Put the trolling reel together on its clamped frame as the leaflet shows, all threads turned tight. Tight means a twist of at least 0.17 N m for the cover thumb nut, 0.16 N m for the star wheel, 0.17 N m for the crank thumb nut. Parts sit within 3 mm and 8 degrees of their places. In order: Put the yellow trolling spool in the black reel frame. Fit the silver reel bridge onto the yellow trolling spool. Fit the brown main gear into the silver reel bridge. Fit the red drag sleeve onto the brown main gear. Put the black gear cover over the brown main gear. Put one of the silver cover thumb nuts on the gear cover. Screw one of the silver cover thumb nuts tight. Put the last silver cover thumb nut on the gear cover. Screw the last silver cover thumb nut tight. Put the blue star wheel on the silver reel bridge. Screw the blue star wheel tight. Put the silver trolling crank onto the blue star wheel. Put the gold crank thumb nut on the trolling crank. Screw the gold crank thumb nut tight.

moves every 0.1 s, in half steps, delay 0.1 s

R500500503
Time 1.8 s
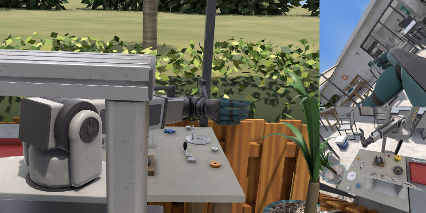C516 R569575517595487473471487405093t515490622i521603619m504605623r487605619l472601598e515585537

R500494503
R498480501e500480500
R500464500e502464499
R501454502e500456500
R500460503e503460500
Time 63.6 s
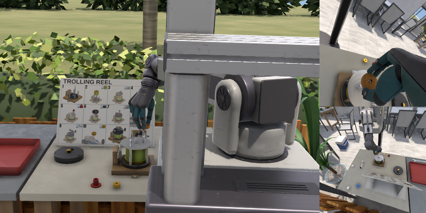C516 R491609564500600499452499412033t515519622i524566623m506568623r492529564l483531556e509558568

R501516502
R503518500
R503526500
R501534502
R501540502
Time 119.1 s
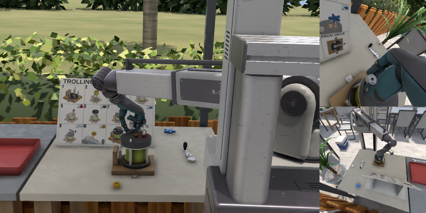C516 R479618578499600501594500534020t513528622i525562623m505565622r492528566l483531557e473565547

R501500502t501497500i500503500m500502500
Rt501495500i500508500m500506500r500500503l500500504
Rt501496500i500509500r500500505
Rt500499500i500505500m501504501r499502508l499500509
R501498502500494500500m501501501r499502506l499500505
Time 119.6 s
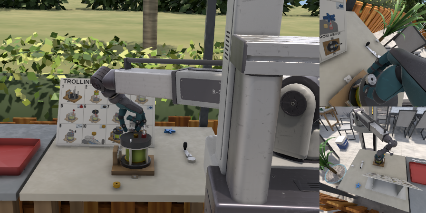C516 R479618578500600500595500530031t515524622i524570623m506570622r492528569l483531560e472565549

R501500502500454500500r499502505l500501508
R501500502500412500500r500501503l500501506
R502498499502396499500r500501503l500501504
R500498497503390500500l500501502
R500498497501390502500
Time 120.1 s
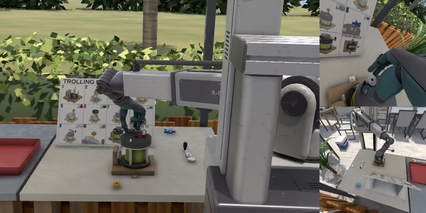C516 R479618578500600500574500568032t515524622i524571623m507571623r491531577l482532569e481565538

R502498499501388502500
R503500500501390502500l500500501
R502500499501390502500
R503498500501394502500
R504498502500400503500
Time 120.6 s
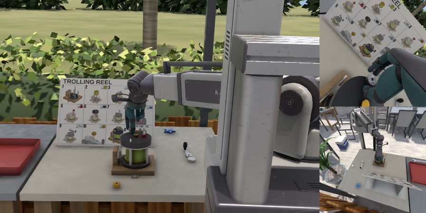C516 R478618577501600500469500595032t515524622i524571623m507571623r491531579l482532570e506564533

R504498502500400503500
R503498503500398503500
R503500503498394501500
R503500503497392503500i500497500m500499500
R503500503497390503500t500504500i500493500m500495500
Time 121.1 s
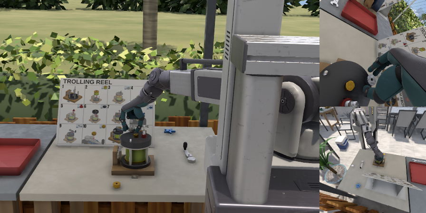C516 R478618577501600501408501538032t515524622i524571623m507571623r491531579l482532570e519564551

R503500503498392501500t500505500i500492500m500494500
R501500502497390500500m500494500
R500498503497392500500t500501500m500499500
R500498503497454500500t501510497i499495499m500496498r500499498l501500499
R501498502497542500500t502520493i498490498m499492496r500499496l501499497
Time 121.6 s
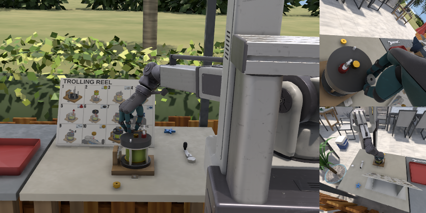C516 R478618577499600502426501433022t515527622i524563623m507564623r491531579l482532570e509565576

R503498500497594500500t503525490i498487496m499489495l502499496
R502498499498606501500r500499496l502499496
R500498500500610503500t505524491i498487496m500491497r500499496l502500496
R500496500501608502500i497487496r500499496l501499496
R502496499501606502500t507524491r500499496l501499496
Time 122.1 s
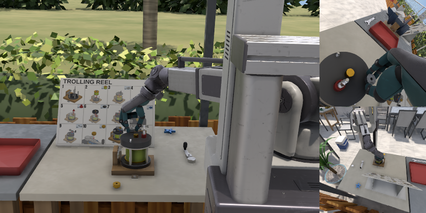C516 R478618577500600500401500490016t512530621i524561622m506561621r491530575l483531565e518565559

R500498500501606502500t507522492i497489497r500499496l501500496
R499496498501604502500t507520493i498489497m499492497r500499496
R499496498501600502500t506518494i498489497m499493497r500499496l500500498
R497498500503602500500t506515495i499490498m500494498r500499496l500500498
R497498500503604500500t506513496i498491498m500495498r500500496
